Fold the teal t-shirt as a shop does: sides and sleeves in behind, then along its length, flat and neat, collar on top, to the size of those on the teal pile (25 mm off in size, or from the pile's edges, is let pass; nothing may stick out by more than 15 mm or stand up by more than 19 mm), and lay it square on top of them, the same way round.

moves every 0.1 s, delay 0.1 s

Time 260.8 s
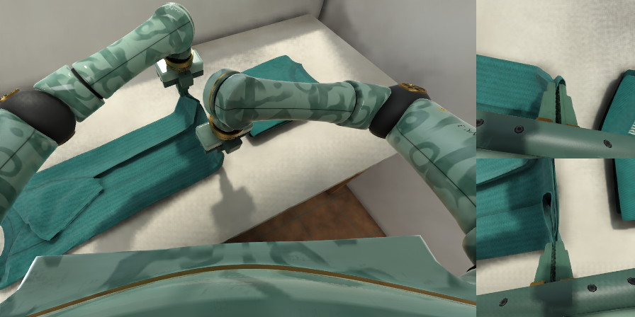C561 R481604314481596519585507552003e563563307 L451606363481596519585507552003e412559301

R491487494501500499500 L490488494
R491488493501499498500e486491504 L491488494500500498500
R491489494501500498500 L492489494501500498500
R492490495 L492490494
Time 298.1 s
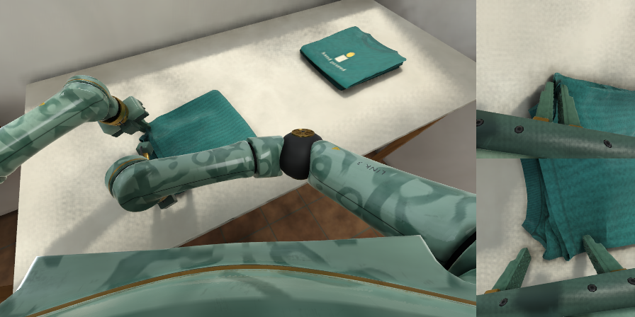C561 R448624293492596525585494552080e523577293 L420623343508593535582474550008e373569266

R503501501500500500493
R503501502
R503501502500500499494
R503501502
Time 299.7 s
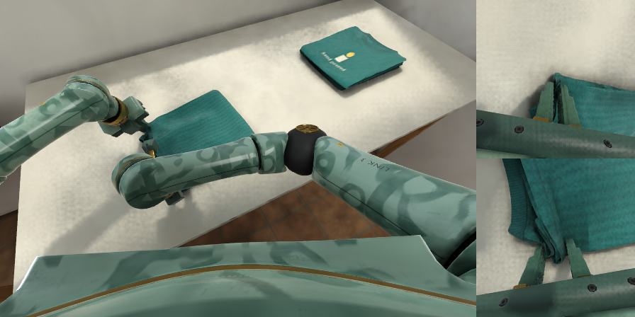C561 R453624296498596529585487552025e525576295 L420623343508593535582474550008e373569266

R503501502502500496493
R504501502503500495500
R504501502503500495493
R503500502
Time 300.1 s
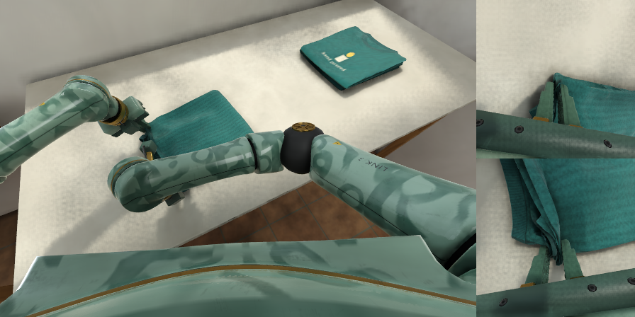C561 R454624296504594533583479551014e523574295 L420623343508593535582474550008e373569266

R504500502500500499493
R504500503
R504501503
hold
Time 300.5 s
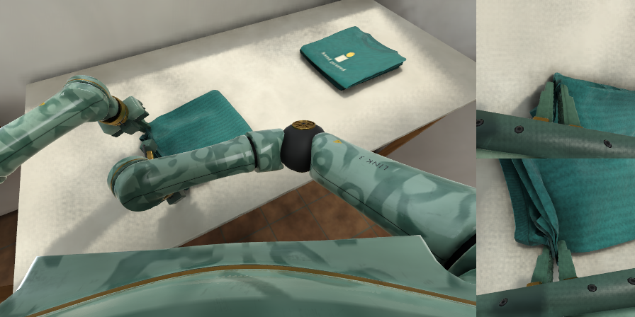C561 R455624297505594533583478551009e523573295 L420623343508593535582474550008e373569266

hold
R501501500500501500495
R501501500500501500495
hold
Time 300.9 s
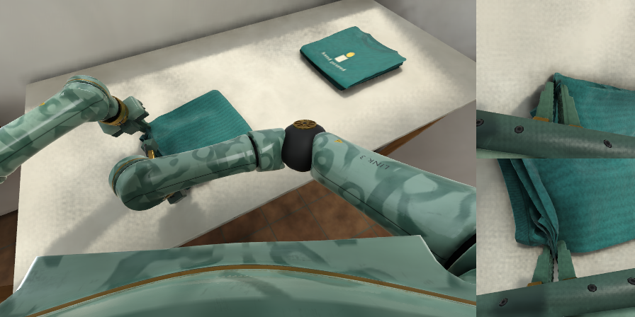C561 R456624297505594533583478551008e524573296 L420623343508593535582474550008e373569266

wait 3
R501500500 L500499500
R501498500 L500497500499500501500
R500495500500500500500 L500494500499500502500
R499492500 L500491500499500502500
R499489500 L500489500
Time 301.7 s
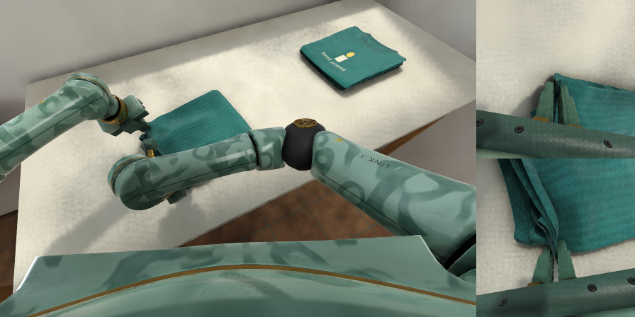C561 R456623297505594533583478551008e524573296 L420622343506594534583476551008e373569267

R499487500500500501500 L499488499499500501500
R499486499 L500487499499500502500
R499486499 L500486500
R497486499499500500500 L499485500499500501500
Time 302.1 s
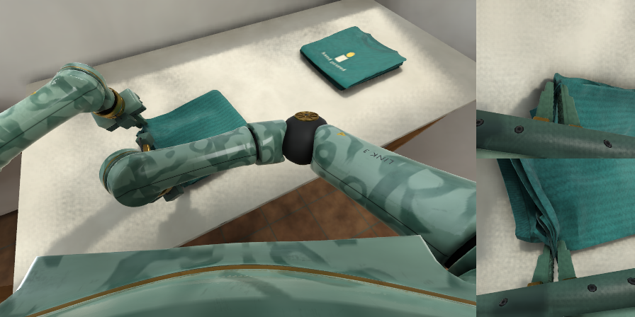C561 R455617297503594533584479551008e523569298 L419617343504594533583479551008e373566268

R496486498499500501500 L498484500499500502500
R496484499499501502500 L498483500499500502500
R496483499 L498480500499500502500e500494504
R495482498499500501500 L497478500
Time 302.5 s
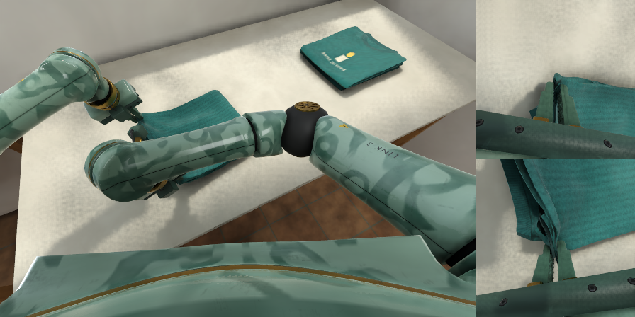C561 R454611297502595531584481551008e522565299 L419610343502595532584481551008e372563270

R494482498499500502500e496492502 L496477500499500501500
R494481499499500502500e496492502 L496477500499500502500
R494481500e495489502 L497477500499501502500
R494480500499500501500 L497477501499501502500
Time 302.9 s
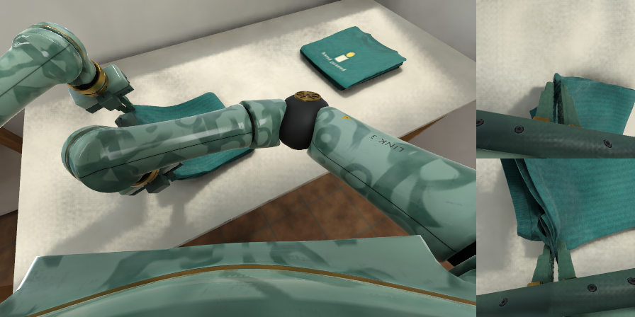C561 R451603296500595530585484551008e520561301 L417600344500595530584484551008e372559272

R494480499499500502500 L497477501499500502500
R494480500499501502500 L497477501498500502500
R494479500499501502500 L497477502498500502500
R494478500499500503500 L497476503499500502500
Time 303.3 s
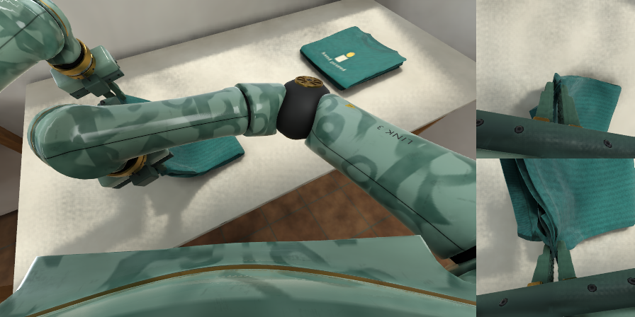C561 R449594296498596529585487551008e518554302 L416590344497596528585487551008e372554275

R494478501499500503500 L497476502499501502500
R494477501498501502500e497479503 L497476502498501503500
R493477501498501502500e497478503 L497476503
R494478502499501503500e498484502 L497477504499500502500
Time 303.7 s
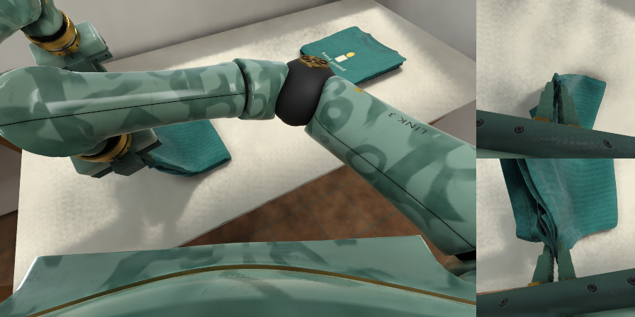C561 R446585297495596527586491550008e517547303 L414580345494596526586491550008e373548279

R495479502499501503500 L497478504499501503500
R495480503499500503500 L497479503499501503500
R496481503499500502500 L497481503498500503500
R497482502499501502500 L497482503
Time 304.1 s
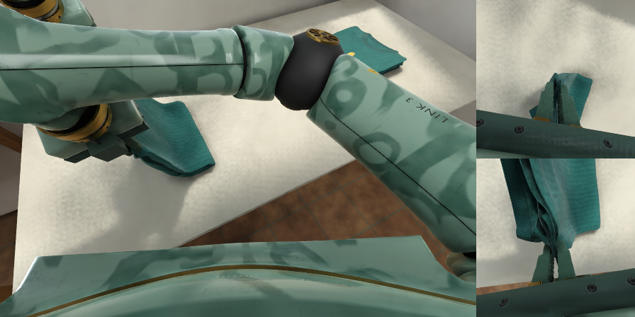C561 R443575298491596525587495550008e516540303 L413570347491596525587495550008e374541282

R497483503499501503500e502483502 L498483503499500502500
R498483503499500502500 L498483503499501502500
R498483503498500502500 L499482503499501502500
R498484503 L499483503499500502500
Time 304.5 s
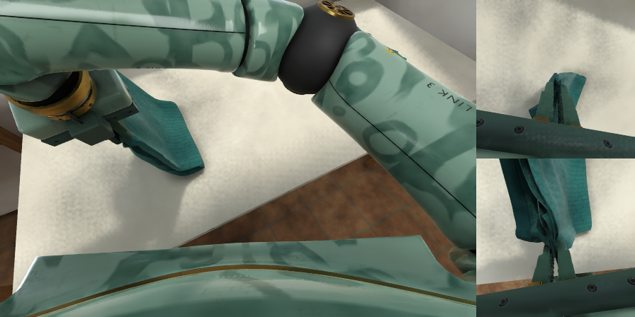C561 R442568299488597523587499549008e516533304 L412563349488597523587499549008e376536285

R498484503499500502500 L499483504499500502500
R498485503499500503500 L499484503499500502500
R498485503499501503500 L500485503499500503500
R498486503499501502500e502487500 L500487504
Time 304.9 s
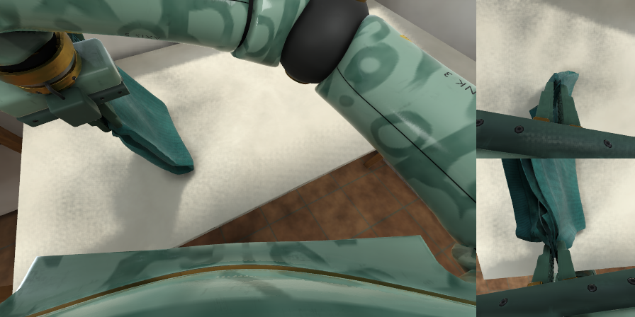C561 R441561301485597521587503549008e517529304 L411555351486597521587502549008e378530287

R498488502499500502500e502486500 L500487504500501502500
R498490502499500502500 L500489503499501502500
R498491502499501502500 L501491503499501502500e505487503
R498493502499501503500 L501494503499500502500e505487503
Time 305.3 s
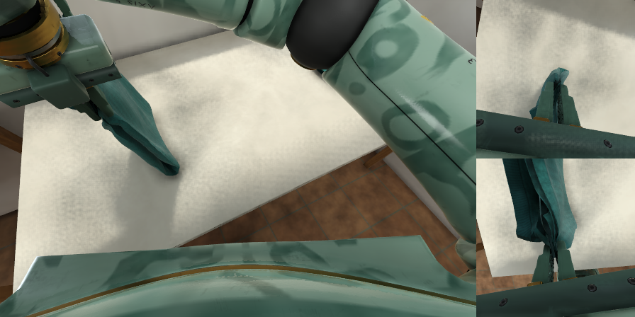C561 R440555302482597519587506548008e517524304 L411550353482597519587506548008e381524289

R498496502 L500496503499500502500e505490503
R499499503499500502500 L501498504499500502500e505493503
R500501503499500502500 L503500504500500502500e504495502
R502503503499500502500 L504503504500500502500
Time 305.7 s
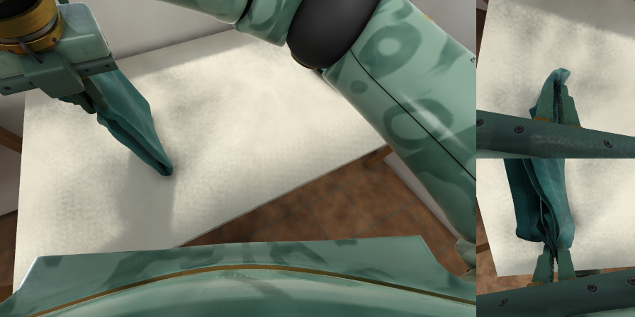C561 R439554304480596518587509548008e518525304 L411549354480596518587509548008e383521290

R503503504499500502500 L505503505499501502500
R505505505499500502500 L506505506
R506506505 L506506506499500502500
R506507505499501502500 L507506506
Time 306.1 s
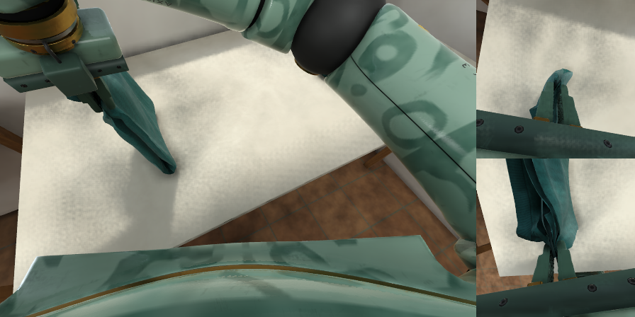C561 R440556306477596517587513547008e520528306 L413551357478596517587512547008e386521292

R507507506 L507507506500500502500
R508507506499500502500 L508508506500500502500
R507508505 L508508506499500501500
R507508505499500502500 L508507506499500501500
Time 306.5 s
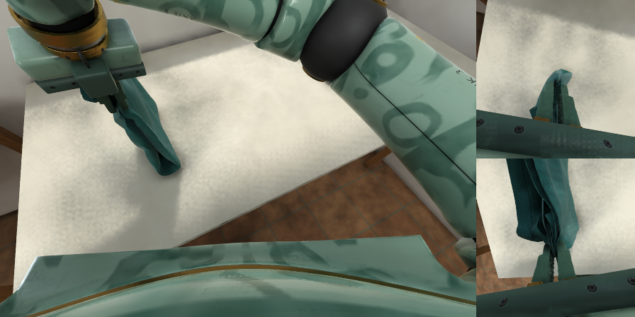C561 R443559309475595516587515547008e525533308 L416554360475595516587515547008e390523295

R507508505 L507507505499501502500
R507508504499500501500 L508508505
R507510504499500501500 L508509505500500501500
R508511504499500501500e509516502 L509511505500500501500
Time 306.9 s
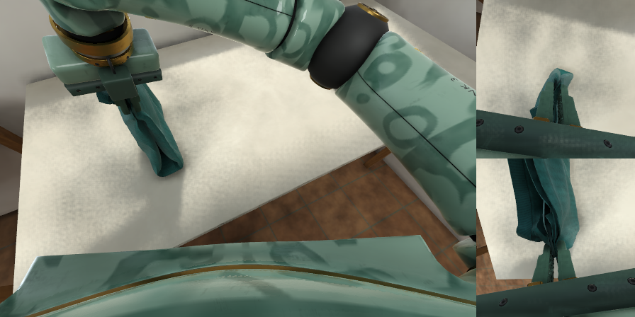C561 R446563311473595515587517546008e528537309 L420558363473595514587518546008e394524298

R509512504499500501500 L510513505500500501500
R509514505 L510514506500500501500
R509515505500500501500 L510514506500500501500
R509515505500500502500 L510515505500500501500
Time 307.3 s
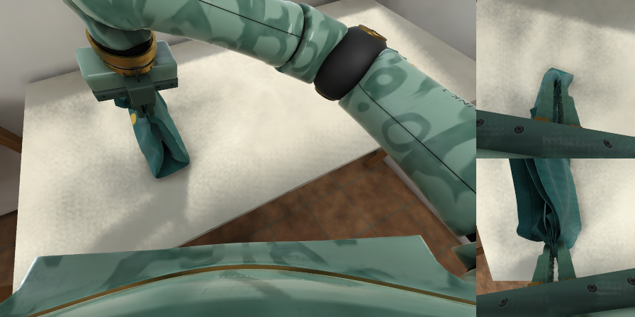C561 R450569313472595514587519546008e533543310 L424564365471595514587519546008e398528301

R509515505 L510515505499500501500
R509514505499500501500 L510515505499500501500
R508514504 L509514505500500501500
R508513504499500501500 L508513505500500501500
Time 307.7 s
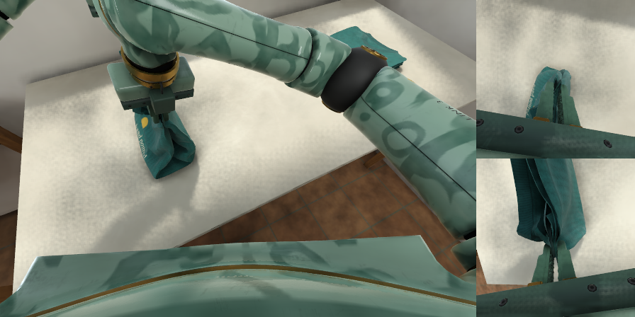C561 R454576315470594513586521546008e538550310 L428571368470595513586521546008e403531303

R507511503 L507511504500500501500
R506510503500500501500e507514497 L507510503500500501500
R504508502500500501500 L505508502500500501500
R503505501499500501500 L504505502500500501500
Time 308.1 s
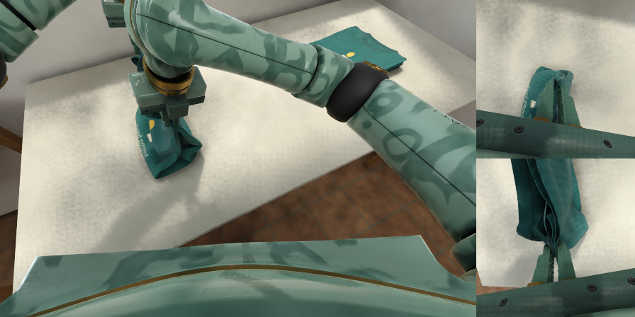C561 R457581317469594512586523546008e542556309 L431577370468594512586523546008e407535305

R502503500499500501500 L502503501500500501500
R501502500
hold
hold
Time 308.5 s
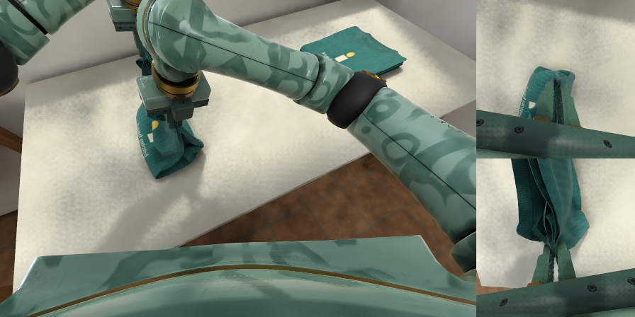C561 R458583318467594511586524546008e543558309 L432578370467594512585524546008e409536305

hold
hold
R500499499500500501500
hold
hold
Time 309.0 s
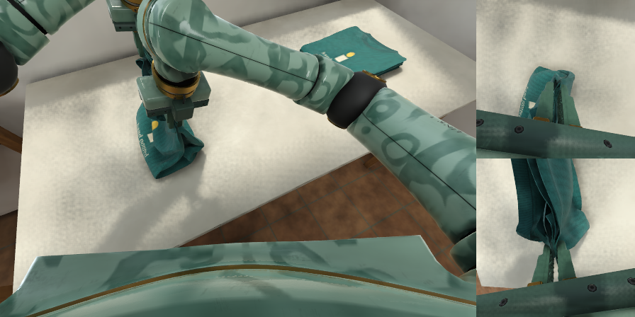C561 R458583318467594512585524546008e543558309 L432578370467594512586524546008e409536305

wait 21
B500499500
B502497500
B504493500
L501500500499500501500 B505490500
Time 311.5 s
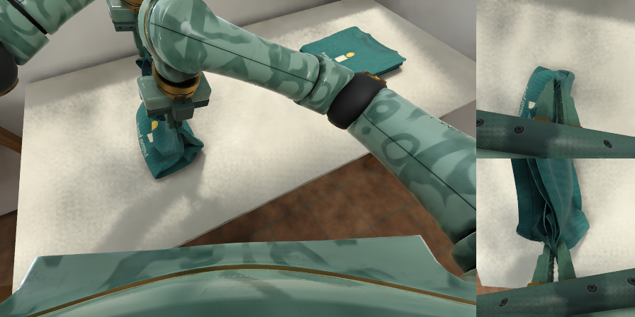C561 R458583318467594512585524546008e544559309 L432578370468594512586524546008e409536305

B506487500
B508484500
B509481500
B510478500
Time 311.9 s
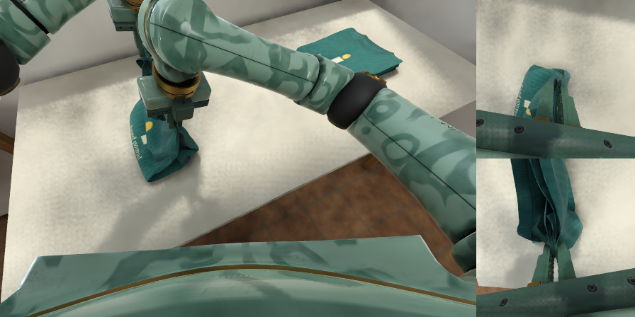C561 R458583318467594512585524546008e544559309 L433578370467594511585525546008e410535306

L501499500 B512475500
B514472500
B515470500
B516468500
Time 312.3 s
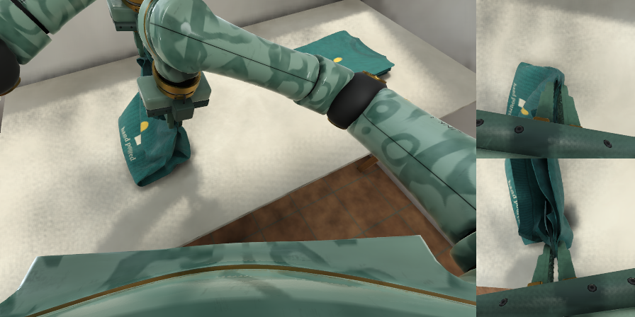C561 R458583318467594512585524546008e543559309 L433578370467594511585525546008e410535306

B517465500
B518463500
B519461500
B520460500
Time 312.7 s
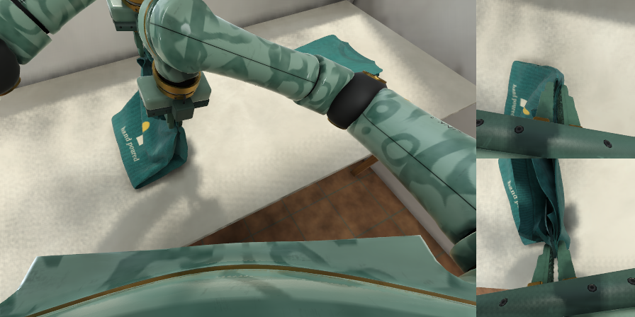C561 R458583318467594512585524546008e543559309 L433578370467594511585525546008e410535306

B521458500
B521456500
B522455500
B523454500
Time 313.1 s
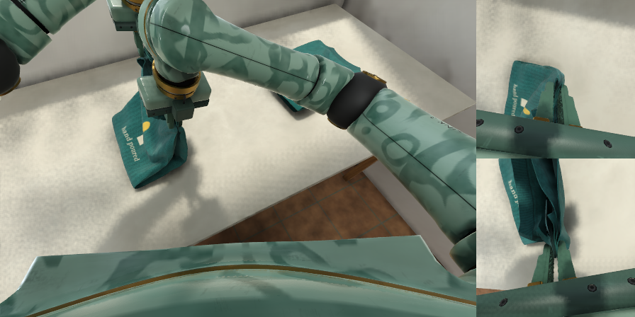C561 R458583318467594511585524546008e546559310 L433578370467594511585525546008e412535307

B523453499
B523452500
B523452500
B524451500
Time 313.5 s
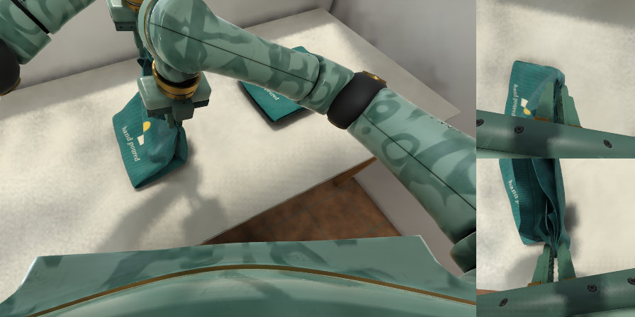C561 R458583318467594511585525546008e543559308 L433578370467594511585525546008e410535305

B524451500
B523452500
B524451500
B524452500
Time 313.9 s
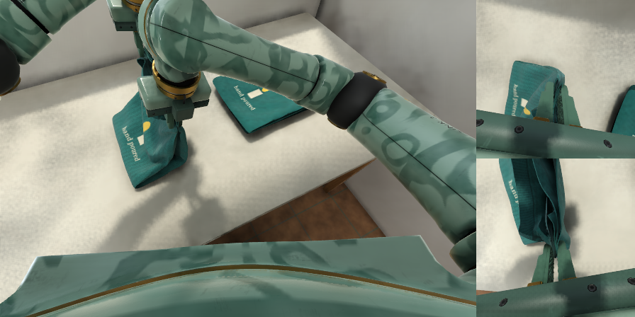C561 R458583318467594511585525546008e543559308 L433579370467594511585525546008e410535305

B523453500
B522454500
B522455500
B521456500
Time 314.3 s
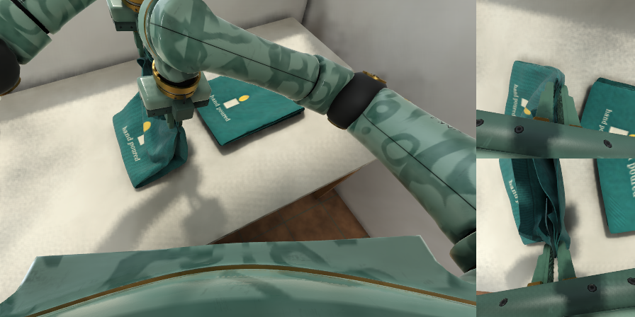C561 R458583318467594511585525546008e543559308 L433578370467594511585525546008e410535305

B521457500
B520459500
B519462499
B518463500
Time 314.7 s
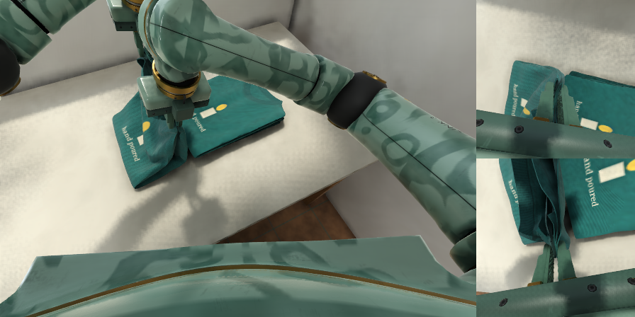C561 R458583318467594511585525546008e543559308 L432578370467594511585525546008e409535305

B517465500
B516468500
B515470500
B513472500
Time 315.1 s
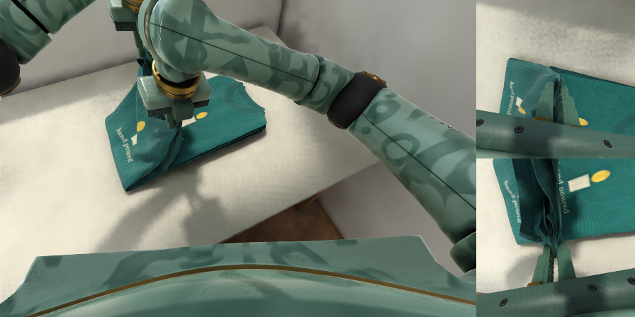C561 R458583318467594511585525546008e543559308 L432578370467594511585525546008e409535305

B512475500
B511478500
B509481500
B508484500
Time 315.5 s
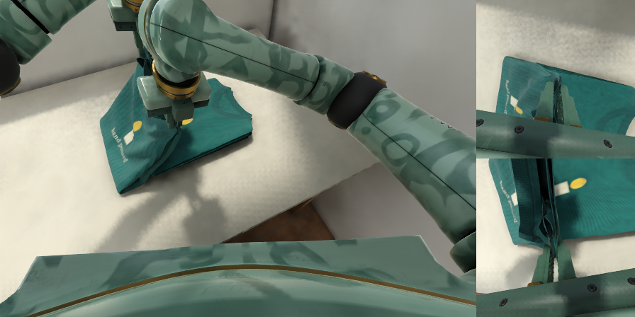C561 R458583318467594511585525546008e543559309 L432578370467594511585525546008e409535305

B507487500
B505490500
B503493500
B502496500
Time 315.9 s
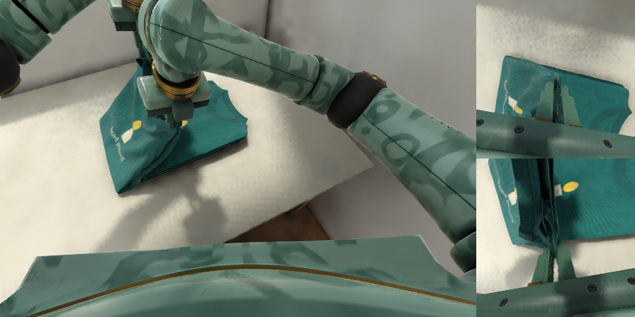C561 R458583318467594511585525546008e543559308 L432579370467594511585525546008e410535305

R500499499
hold
hold
hold
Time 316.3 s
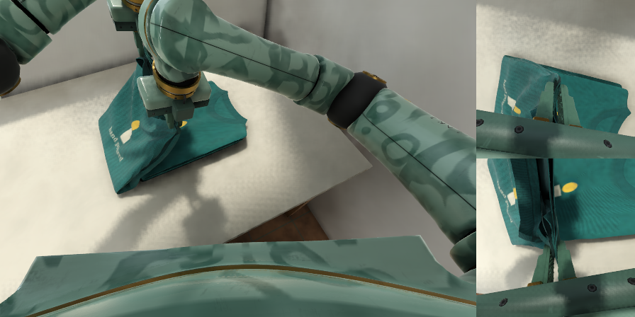C561 R458583318467594511585525546008e543559308 L433578370467594511585525546008e410535305

hold
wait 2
R500499499 L500499499
R498499498 L498499498 B501498500
R496499498 L497499498 B501496500
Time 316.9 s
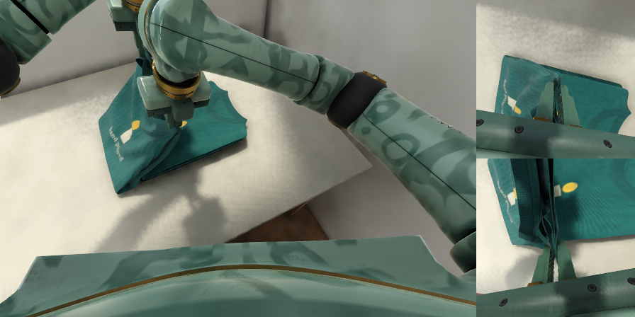C561 R457583318467594511585525546008e543559309 L432578370467594511585525546008e409535305

R496500498 L496499498 B502495500
R495500496 L495499496 B503494500
R493499496 L492500496 B503493500
R492499496 L491500496 B503491500
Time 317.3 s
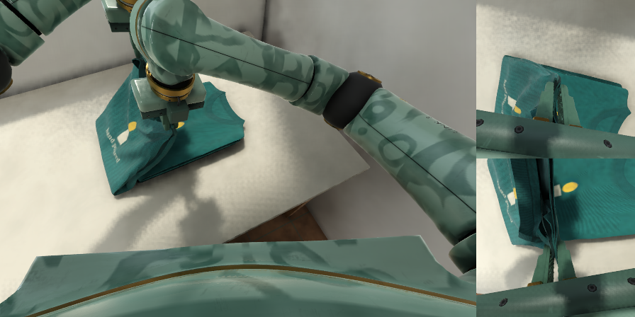C561 R455583317467594511585525546008e541558308 L430578369467594511585525546008e407535304

R491499494 L491499495 B504490500
R490499494 L491499494 B505489500
R488499494 L488499494 B505488500
R488499494 L487499494 B505487500
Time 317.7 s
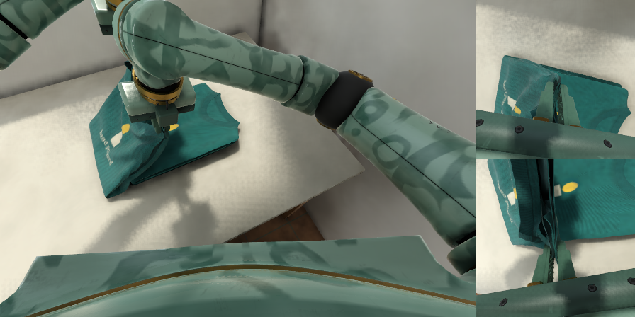C561 R451583315467594511585525546008e537558307 L425579367467594511585525546008e402536303

R488499493 L488499493 B506486500
R487499493 L487499493 B506486500
R486499493 L486500493 B506486500
R485499492 L485499492 B506485500
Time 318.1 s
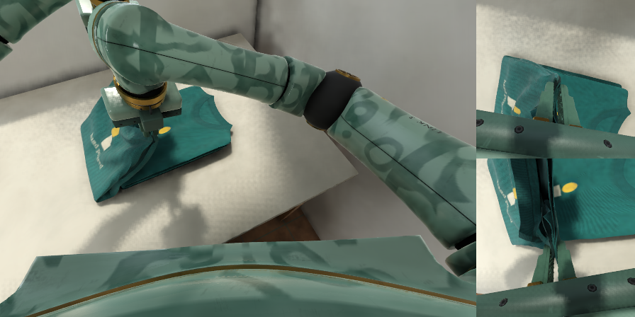C561 R444583312467594511585524546008e530556306 L419579364467594511585525546008e395536299

R486499492e485501494 L486499493 B506485501
R487499493 L487499493 B506485500
R486499493 L486499493 B506485500
R487499493 L487499493 B506486500
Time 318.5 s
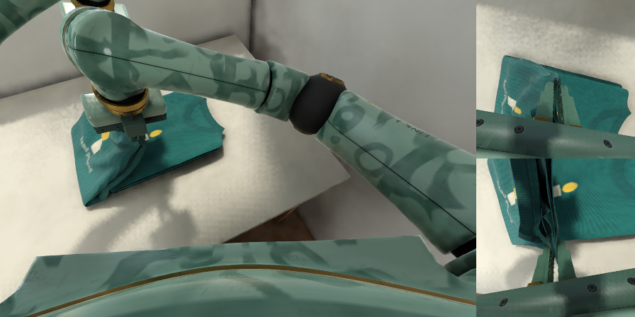C561 R438583309467594511585524546008e525556304 L413579361467594511585525546008e390537297

R487499493 L487499493 B506486500
R487499493 L487499494 B505487500
R489499494 L489499494 B505488500
R490499494 L489499494 B505489500
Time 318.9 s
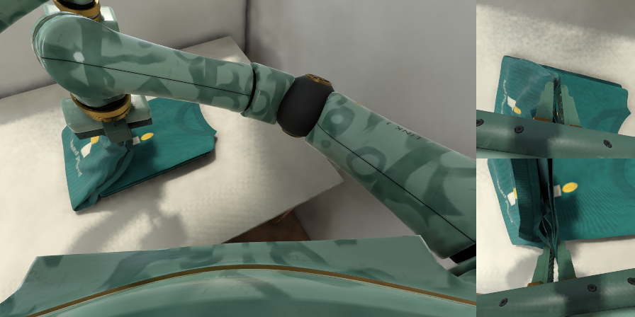C561 R432583306467594511585525546008e519555302 L407579359467594511585525546008e386537293

R490500495 L491500495 B504490500
R491500495 L492500496 B503491500
R493499495 L493499496 B503492500
R494499496 L494499496 B503493500
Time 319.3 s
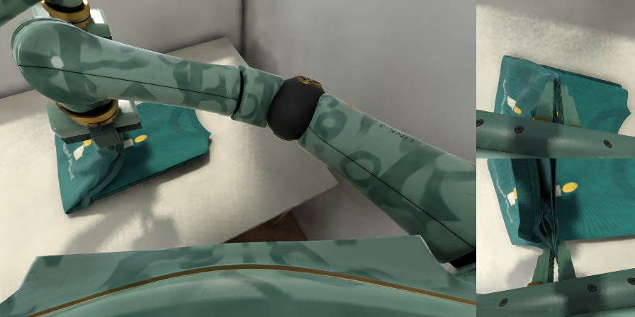C561 R428584305467594511585525546008e515554300 L403579357467594511585525546008e383537291

R496499498 L496499497 B502495500
R497499498 L497499498 B502496500
hold
hold
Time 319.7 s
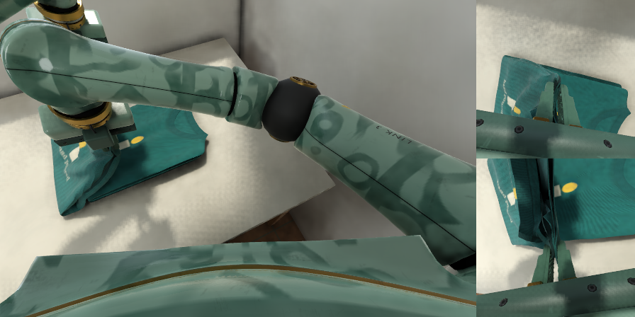C561 R426584304467594511585525546008e514554299 L401579356467594511585525546008e381537290

hold
hold
hold
hold
hold
